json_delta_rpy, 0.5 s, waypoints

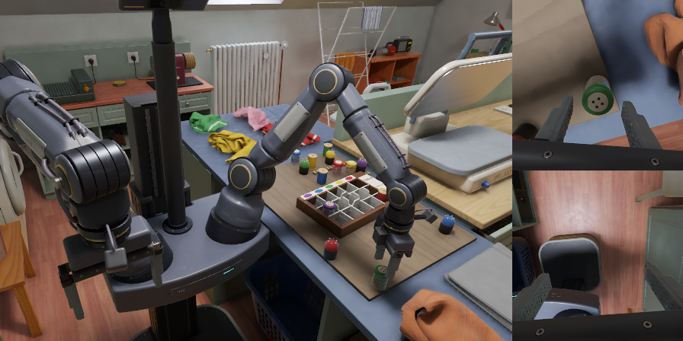R 371 -247 1136, 0 0 -100, 0 -100 0, 110. L 431 375 939, 0 0 -100, 90 -44 0, 56. Base. Camera 813 -304 1598, -71 49 -50, 55 84 4

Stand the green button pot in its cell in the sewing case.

{"right": {"position": {"x": 0.1, "y": 0.1, "z": 0.0}}, "left": {"position": {"x": 0.0, "y": 0.8, "z": -15.3}}, "base": {"forward": 0.1, "left": -0.1, "turn_left": 0.0}}
